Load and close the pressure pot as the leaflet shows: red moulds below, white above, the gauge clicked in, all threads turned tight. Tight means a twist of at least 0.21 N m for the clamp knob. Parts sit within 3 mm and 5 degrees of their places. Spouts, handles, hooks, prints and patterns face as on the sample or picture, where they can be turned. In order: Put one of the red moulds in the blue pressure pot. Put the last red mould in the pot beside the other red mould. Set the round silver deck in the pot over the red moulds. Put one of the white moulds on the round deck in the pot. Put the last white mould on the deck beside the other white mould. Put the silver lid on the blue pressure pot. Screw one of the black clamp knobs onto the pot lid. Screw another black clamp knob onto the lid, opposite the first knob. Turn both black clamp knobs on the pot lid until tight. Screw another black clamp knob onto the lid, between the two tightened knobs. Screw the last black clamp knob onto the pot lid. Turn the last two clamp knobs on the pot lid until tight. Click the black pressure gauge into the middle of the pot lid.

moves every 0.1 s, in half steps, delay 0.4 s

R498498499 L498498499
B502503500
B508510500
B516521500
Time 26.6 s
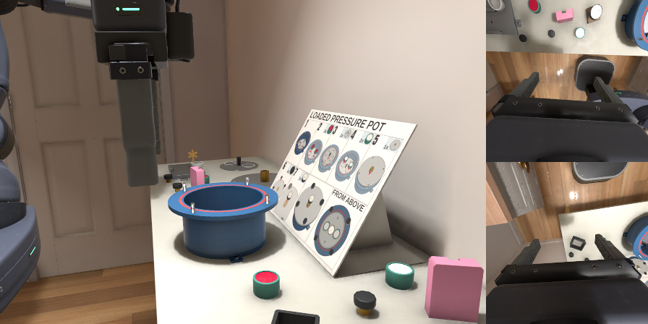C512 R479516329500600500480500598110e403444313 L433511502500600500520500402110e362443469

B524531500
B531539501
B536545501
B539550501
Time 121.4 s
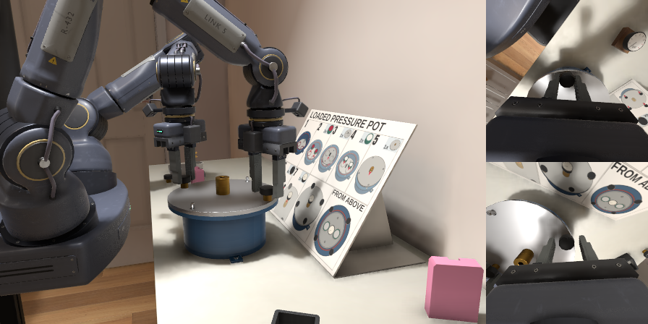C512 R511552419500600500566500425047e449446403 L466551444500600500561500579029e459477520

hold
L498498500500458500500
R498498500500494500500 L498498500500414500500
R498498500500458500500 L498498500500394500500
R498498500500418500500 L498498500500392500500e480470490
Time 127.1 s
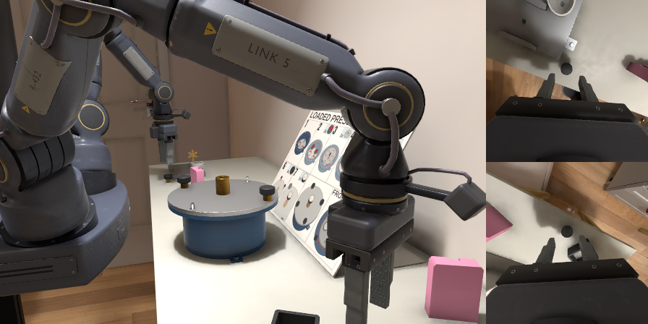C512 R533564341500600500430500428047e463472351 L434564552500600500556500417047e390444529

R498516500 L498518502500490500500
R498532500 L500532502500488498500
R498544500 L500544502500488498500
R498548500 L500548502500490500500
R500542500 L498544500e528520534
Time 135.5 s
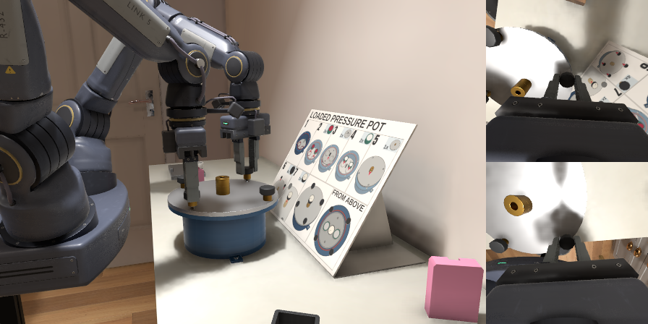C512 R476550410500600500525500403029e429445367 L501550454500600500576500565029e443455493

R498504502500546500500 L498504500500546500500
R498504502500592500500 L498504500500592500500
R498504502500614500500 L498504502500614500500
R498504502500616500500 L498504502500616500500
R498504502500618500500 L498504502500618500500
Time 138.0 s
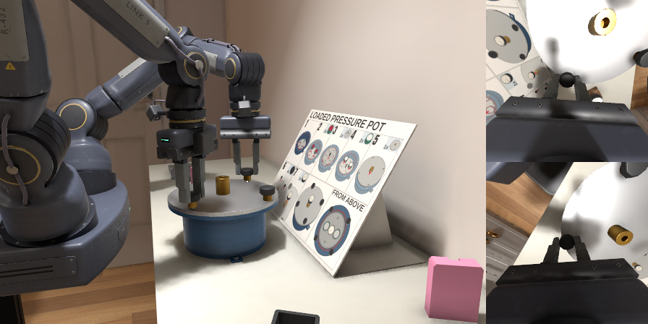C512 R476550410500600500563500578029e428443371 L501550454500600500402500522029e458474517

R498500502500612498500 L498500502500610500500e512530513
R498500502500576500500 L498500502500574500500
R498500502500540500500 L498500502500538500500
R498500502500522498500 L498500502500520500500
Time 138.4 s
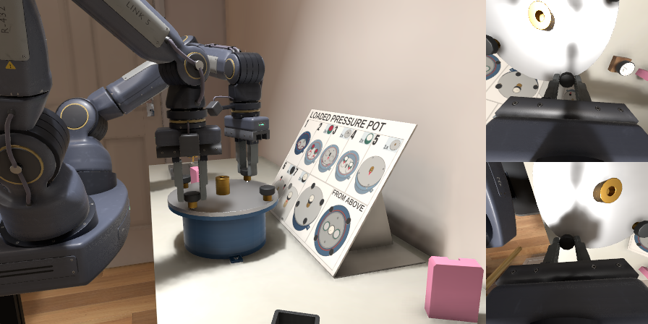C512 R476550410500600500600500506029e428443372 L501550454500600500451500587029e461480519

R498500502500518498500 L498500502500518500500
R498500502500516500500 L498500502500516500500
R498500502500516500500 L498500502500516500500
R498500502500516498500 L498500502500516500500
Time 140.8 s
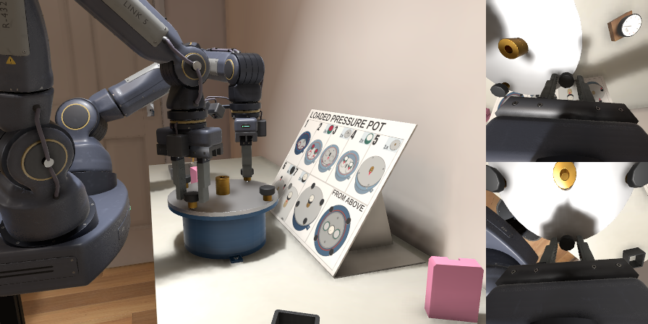C512 R476551410500600500593500464038e426441378 L501551454500600500491500600038e462482521

R498500500500382500500 L498498502500382498500
R498500502500384500500 L498500500500384498500
R498498502500384500500 L498500500500384500500e487478485
R498498500500382500500 L498498500498382500500
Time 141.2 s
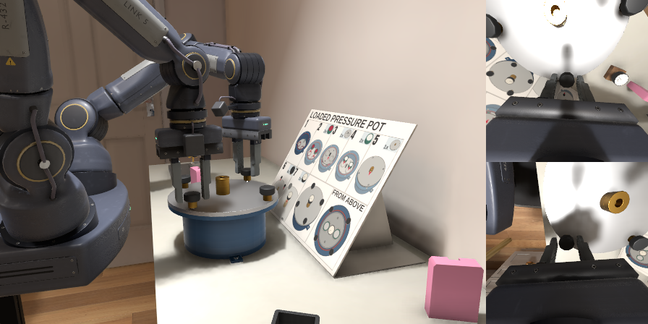C512 R476551410500600500589500545038e426441377 L501551454500600500420500560038e459477518

R498498500500382500500 L498498502498384500500
R498498500500384500500 L498498502500384500500
R498500502500384500500 L498498500500384500500e490482480
R498500502500382500500 L498498500500382500500
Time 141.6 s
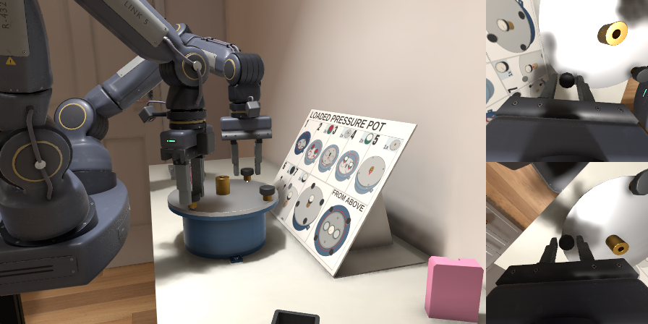C512 R476551410500600500526500597038e426441376 L501551454500600500402500481038e457472515

R498500502500386500500 L498498502500386500500
R498498500500386500500 L498498502500386500500
R498498500500382500500 L498498502500382500500
R498498500500382498500 L498500500500382500500e488484479
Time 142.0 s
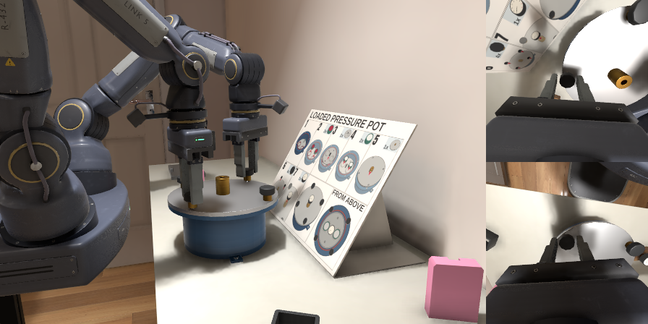C512 R476551410500600500445500583038e427441375 L501551454500600500449500414038e454467511

R498498500500384498500 L498500500500384500500
R498498502500384500500 L500498502500386498500
R498500502498384500500 L498498502500384498500
R498500502500384500500 L498498502498384500500
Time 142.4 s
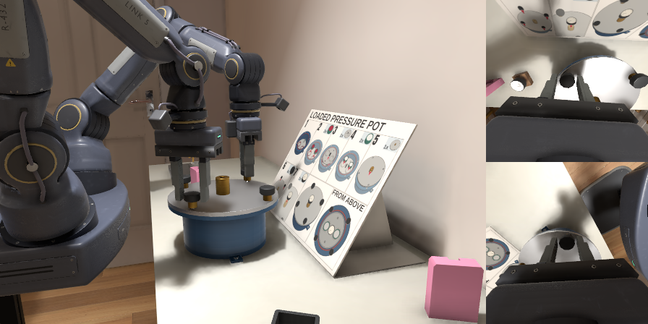C512 R476551410500600500401500516038e427442374 L501550454500600500530500404038e450462505

R498498500500384500500 L498498500498384500500e486490477
R500498500500386500500 L498498500500386500500
R498498502500384498500 L498500502500384500500
R498498502500392498482 L498498502500392500482
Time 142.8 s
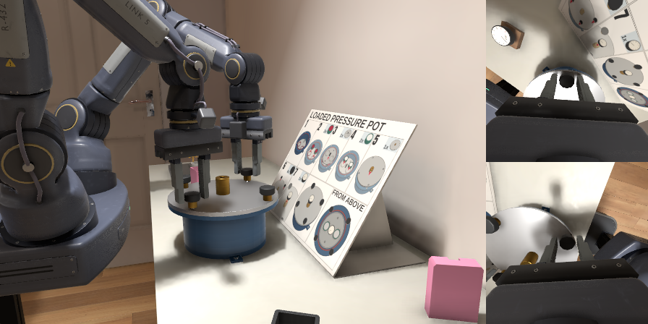C512 R476551410500600500422500437038e427442374 L501551454500600500591500458038e447458500

R498498502500432500500 L498498502500432500500
R498500502500484500500 L498498500500486498500
R500500502500542500500 L500500502500544500500
R498500502500586500500 L498500502500586500500e515510528
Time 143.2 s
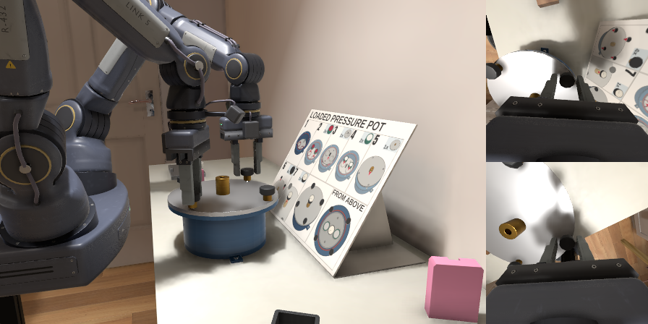C512 R476551410500600500494500400038e427442373 L501551454500600500592500539038e444456494

R498500502500608500500 L498500502500608500500
R498500502500616500500 L498500502500614500500
R498500502500618500500 L498500502500618500500
R498500502500616500500 L498500502500614500500e518518532
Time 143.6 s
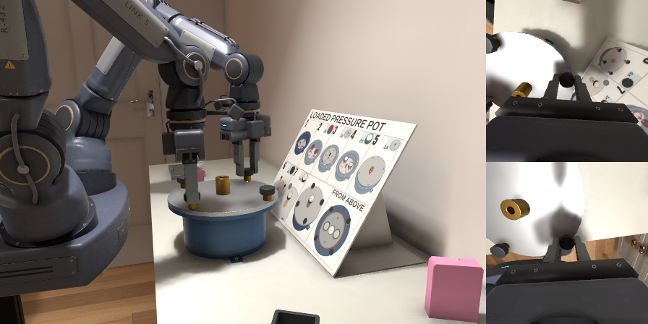C512 R476551410500600500512500401029e427442373 L501550454500600500584500554029e443455492

R498500502500616500500 L498500502500616500500
R498500502500616500500e500496510 L498500502500616500500
R498500502500614500500 L500500502500614500500
R498500502500618500500 L500500502500616500500
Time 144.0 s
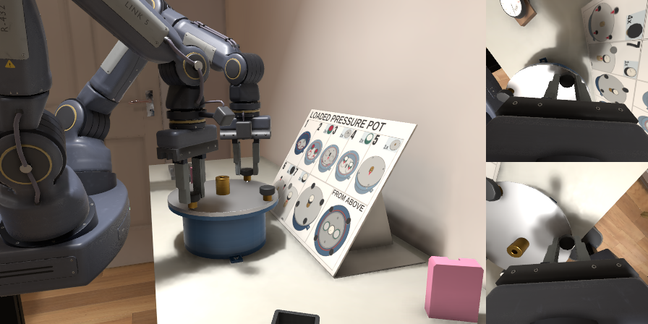C512 R476551410500600500437500423029e427442373 L501551454500600500597500477029e446458499

R498500502500618500500 L500500502500618500500
R498500502500616500500 L500500502500616500500e517524526
R498500502500616500500 L500500502500616500500
R498500502500614500500 L500500502500614500500
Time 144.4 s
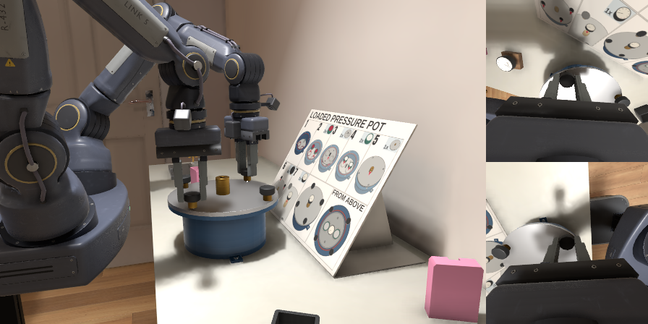C512 R476551410500600500400500494029e427442375 L501551454500600500549500413029e450461505

R498500502500618500500 L500500500500618500500e516526524
R498500502500616500500 L498500500500614500500
R498500502500616500500 L498500500500614500500
R498500502500618500500 L498500500500618500500
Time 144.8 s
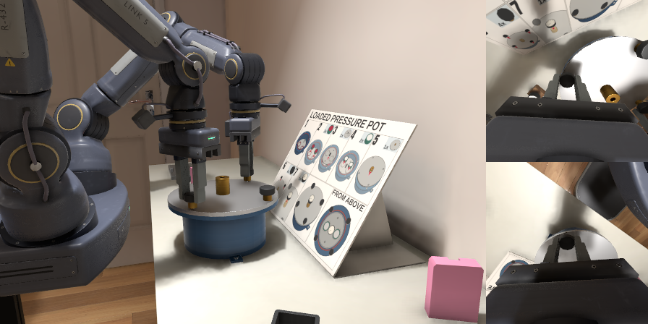C512 R476551410500600500429500570029e426442375 L501551454500600500468500405029e453466510

R498500502500618500500 L498500500500618500500e516528522
R498500502500616500500 L498500500500616500500
R498500502500614500500 L498500500500616500500
R498500502500616500500 L498500500498616500500
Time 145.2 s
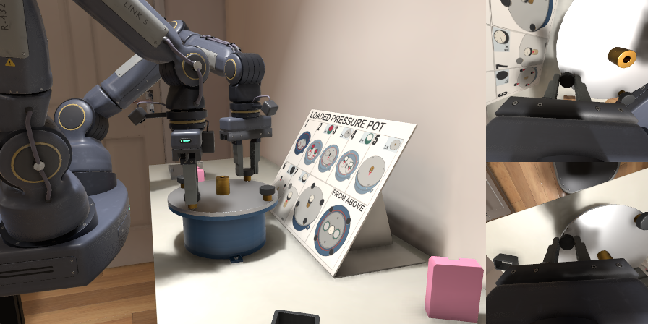C512 R476551410500600500504500600029e426441376 L501551454500600500408500460029e456471514

R498500502500618500500 L498500500500618500500e513532517
R498500502500618500500 L498500500500616500500
R498500502500616500500 L498500502500616500500
R498500502500618500500 L498500502500618500500
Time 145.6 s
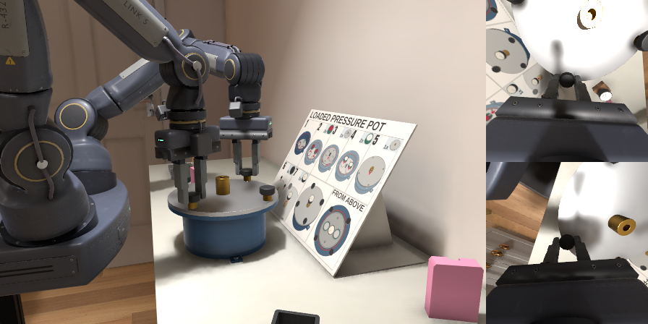C512 R476551410500600500577500564029e426441377 L501551454500600500409500541029e459476517

R498500502500618500500e499494514 L498500502500618500500e514530511
R498500502500610500500 L498500502500608500500
R498500502500570500500 L498500502500570500500
L498500502500528500500
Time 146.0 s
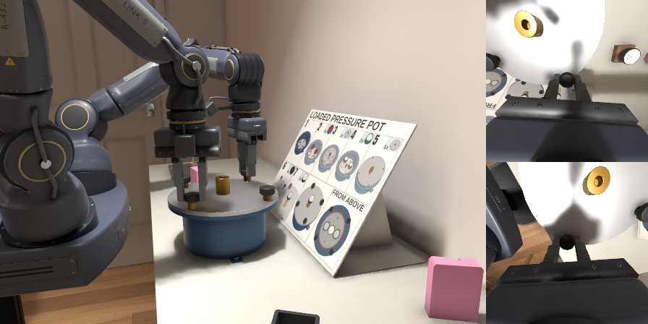C512 R476551410500600500599500485029e426441377 L501551454500600500470500595029e461481520

R498500502500504500500
hold
R498500502500500500510 L498500502500498500510
R498500502500496500509 L498500502500496500509
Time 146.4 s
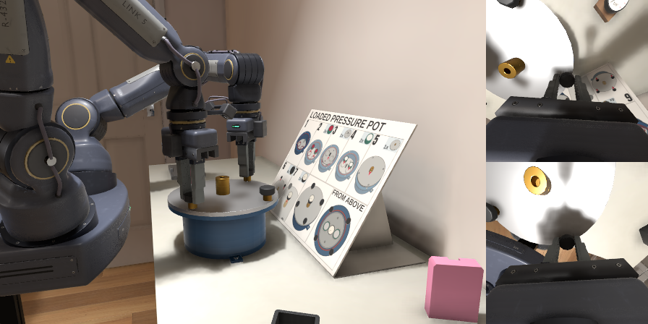C512 R476551410500600500565500424029e425440379 L501551454500600500540500592029e463486522

R498500502500486500500 L498500502500488500500
R498500502500452500500 L498500502500452500500
R498500502500414500500 L498500502500414500500e495486495
R498498500500392500500 L498496500500392500500
R498498500500388500500 L498498500500388500500
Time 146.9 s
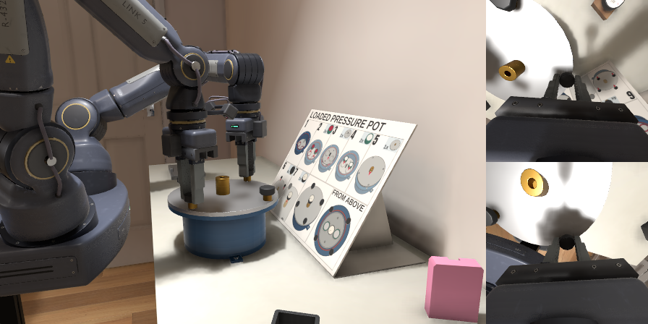C512 R476551410500600500564500423029e425440379 L501551454500600500541500591029e463486522

R498498500500382500500 L498498500500382500500e490476490
R498498500500382500500 L498498502500382500500
R500498502500384500500 L498498502500384500500
R498500502500382500500 L498498500500384500500
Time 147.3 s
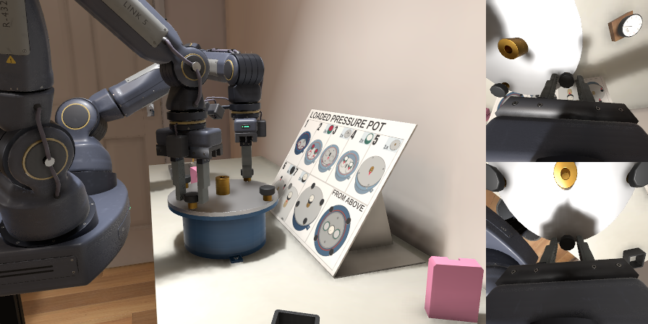C512 R476551410500600500593500464038e426440379 L501551454500600500491500600038e462483521

R498500500500382500500 L498498500500384500500e488478487
R498500500500382500500 L500498500500382500500
R500498500500386500500 L498500502500384500500
R498498502500384500500 L498498502500384498500e487476485
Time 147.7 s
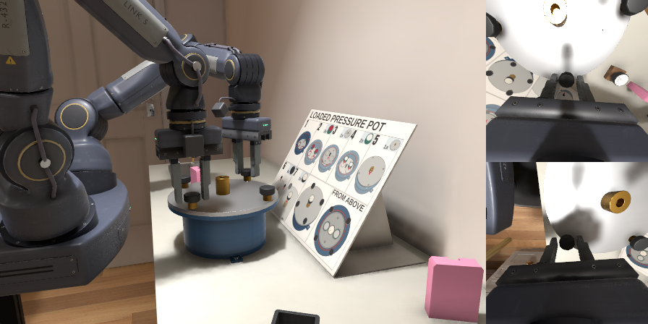C512 R476551410500600500589500545038e426441377 L501551454500600500420500560038e459477518

R498498502500384500500 L498498502500384500500
R498500502500384500500 L498498500500384500500
R498500500500384500500 L498498500500386500500
R498498500500384500500 L498498500500386500500
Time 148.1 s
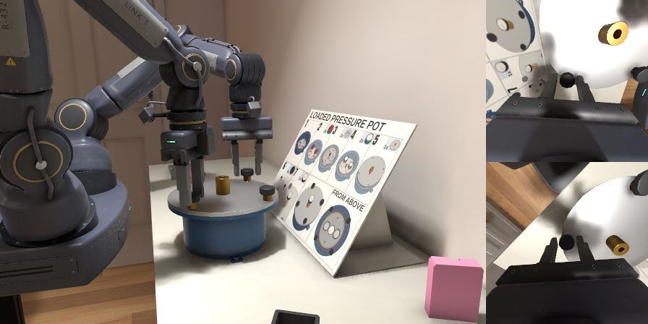C512 R476551410500600500525500597038e426441376 L501551454500600500402500480038e457472515

R498498500500384500500 L498498502500384500500e488482481
R498498502500386500500 L498500502500384498500
R498500502500382500500 L498500502500382498500
R498498500500384500500 L498498500498384500500
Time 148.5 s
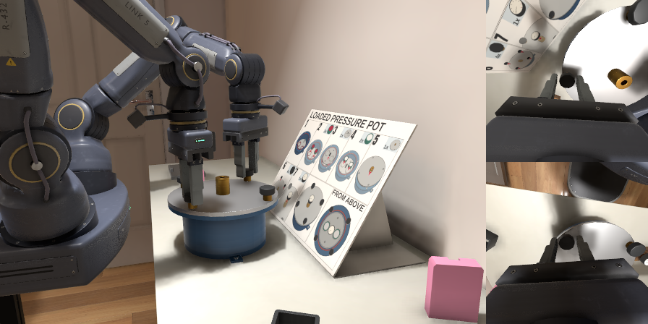C512 R476551410500600500445500583038e427441375 L501551454500600500449500414038e454467511

R498498500500384498500 L498498500498384500500e488486479
R498498500500384498500 L500498502500384500500
R498500502500382500500 L498498502500382500500
R498498502498382500500 L498498500500382500500
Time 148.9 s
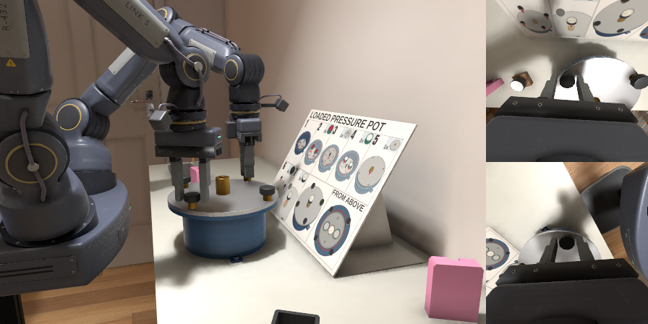C512 R476551410500600500401500516038e427442375 L501551454500600501529500404038e451462506

R498498502500382500500 L498500500500384500500
R498498502500384500500 L498498502500384500500e487488473
R498500500500384500500 L498498502500384498500
R498500502500390500482 L498498502500390500482
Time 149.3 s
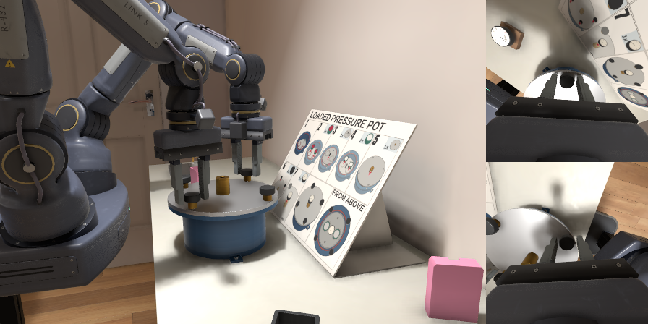C512 R476551410500600500422500438038e427442374 L501551454500600500590500457038e448459501

R498498500500432500500 L498498500500434500500
R500498500500484498500 L498498500500484500500
R500498502500544498500 L498500502500544500500
R498500502500584500500 L498500502500586500500
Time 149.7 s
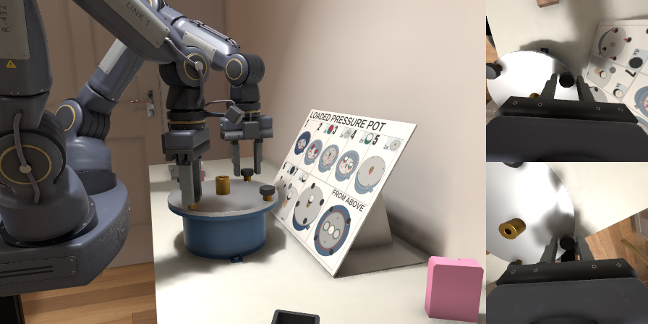C512 R476551410500600500494500400038e428442373 L501551454500600500592500539038e445456494

R498500502500608500500 L498500502500608500500
R498500502500614500500 L498500502500612500500
R498498502500616500500 L498500502500614500500
R498498502500618500500 L498500502500618500500
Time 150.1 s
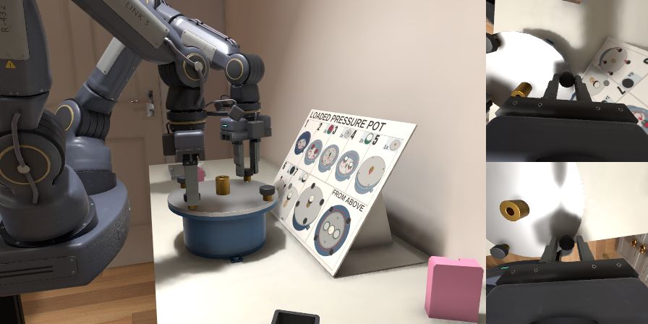C512 R476551410500600500511500401038e427442373 L501551454500600500584500554029e444456493

R498498502500614500500 L500500502500616500500
R498498502500616500500 L500500502500616500500e518520532
R498498502500616500500 L500500502500616500500
R498498502500618500500 L500500502500618500500
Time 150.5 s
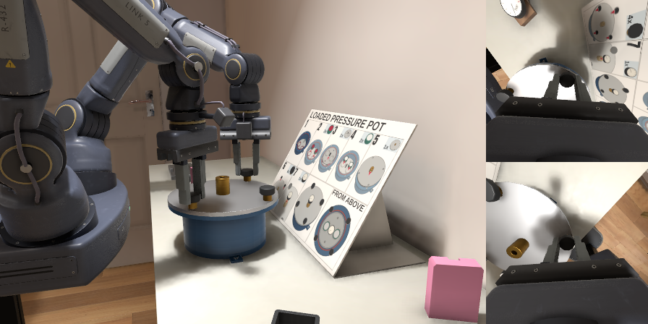C512 R476551409500600500436500423029e427442373 L501551454500600500597500477029e446458498

R498498502500616500500 L500500502500616500500
R498498502500614500500e498496510 L500500502500614500500
R500498502500616500500 L500500502500616500500
R500498502500616500500 L500500500500616500500e519528524
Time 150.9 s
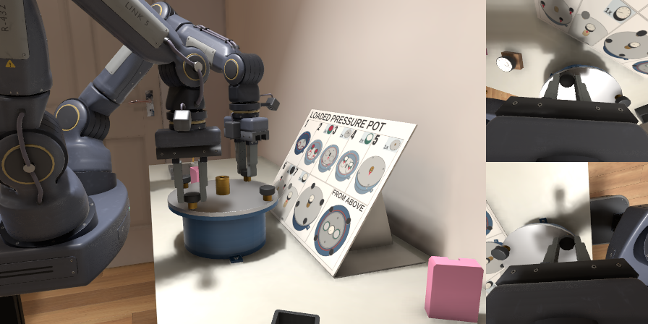C512 R476551409500600500400500495029e427442374 L501551454500600500548500412029e449461504

R500498502500616498500 L500500500500614500500
R500498502500616498500 L500500500500614500500
R500498502500618498500 L500500500500618500500
R500498502500616498500 L498500500500616500500e516528520
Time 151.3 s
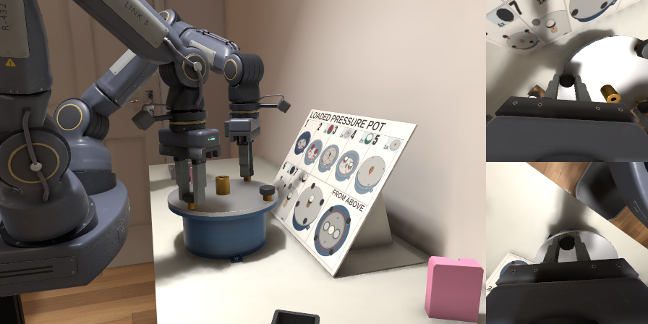C512 R476551409500600500429500571029e427441376 L501551454500600500467500406029e452465509

R500498502500616500500 L498500500500618500500
R500498502500616500500 L498500500500616500500
R500498502500618498500 L498500500500618500500
R500498502500616498500 L498500500500614500500e515530517
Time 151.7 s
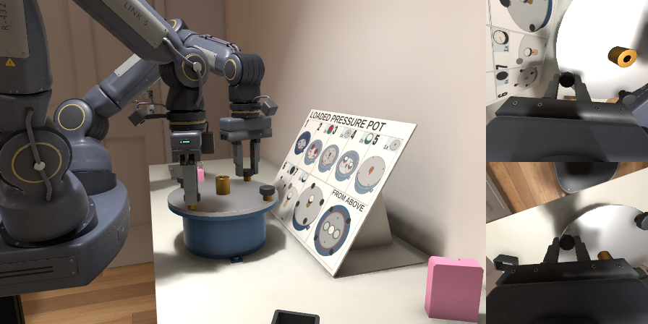C512 R476551410500600500505500600029e426441376 L501551454500600500408500460029e455470513

R500498500500618500500 L498500500500618500500
R500498500500618500500 L498500500500618500500
R498498500500616500500 L498500500500616500500
R498498500500616500500 L498500502500616500500e514530513
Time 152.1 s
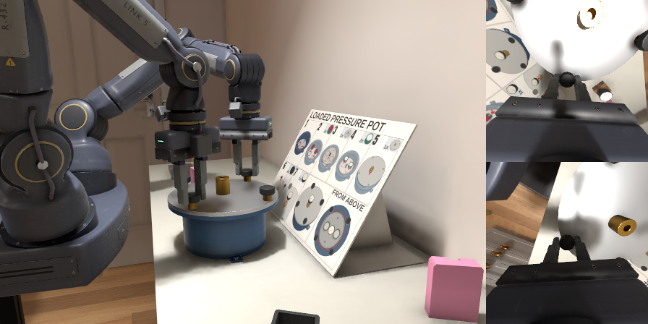C512 R476551410500600500577500564029e426441377 L501551454500600500409500542029e458475517

R498498500500616500500 L498500502500616500500
R498498502500608500500 L498500502500608500500
R498498502500570500500 L498500502500570500500
R498498502500528500500 L498500502500528500500
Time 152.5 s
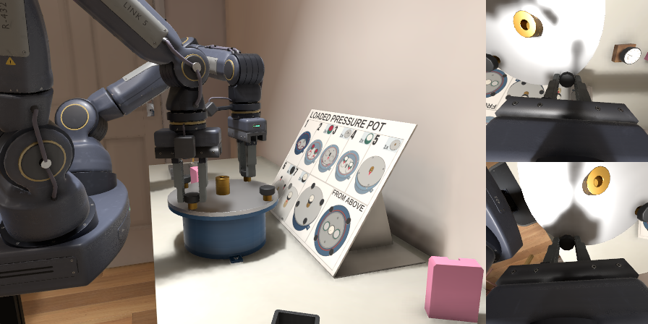C512 R476551410500600500599500485029e426441378 L501551454500600500470500595029e461481520

hold
hold
R498498502500496500510 L498500502500496500510
R498498502500486500509 L498500502500486500509
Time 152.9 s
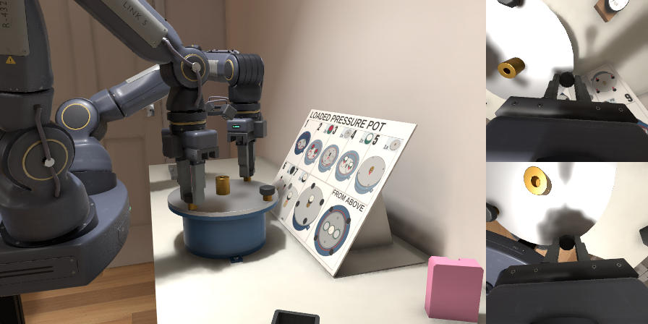C512 R476551410500600500565500424029e426441379 L501551454500600500540500592029e463485522

R498498502500452500500 L498500502500452500500e498496498
R498498502500416500500 L498498502500416500500
R498500500500392500500 L498498500500392500500
R498500500500386500500 L498498500500386500500e492478490
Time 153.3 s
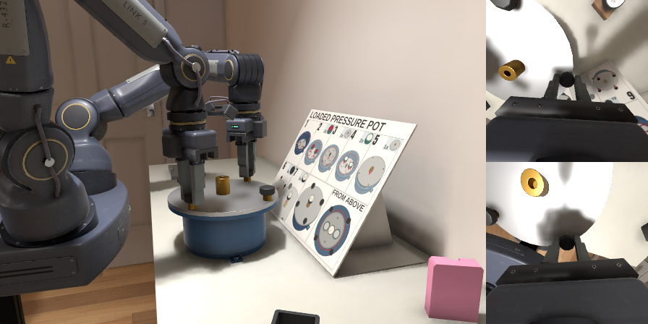C512 R476551410500600500565500424029e426441379 L501551454500600500540500592029e463485522

R498500500500382500500 L498498500500382500500
R498498500500384500500 L498498500500384500500
R498498500500384500500 L498498500500384500500
R498498500500382500500 L498498500498382500500e488476487
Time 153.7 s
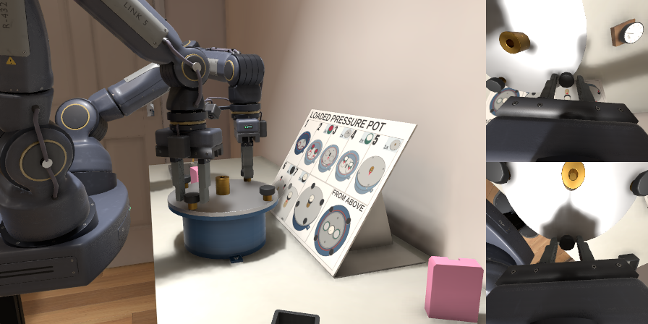C512 R476551410500600500597500475038e426441378 L501551454500600500480500598038e462482521

R498498502500382500500 L498498502500382500500
R498498502500384498500 L498498502500384500500
R498500500500382498500 L498498500500384500500e489478483
R498500500500384500500 L498498500500384500500
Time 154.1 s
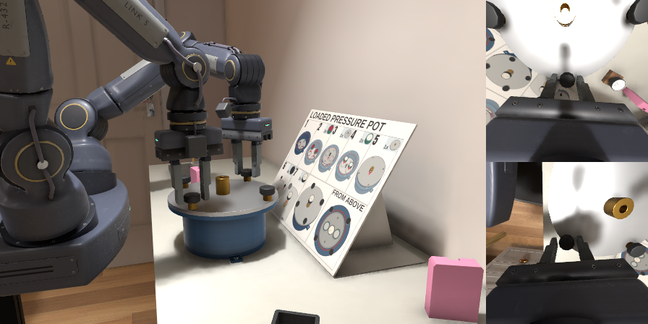C512 R476551410500600500584500555038e426441377 L501551454500600500414500551038e459477518

R498498502498386500500 L498500500500384500500
R498498502500386500500 L498498502500386500500
R498498502500384500500 L496498501500386500500e487480483
R500498500500384500500 L498498502500384500500
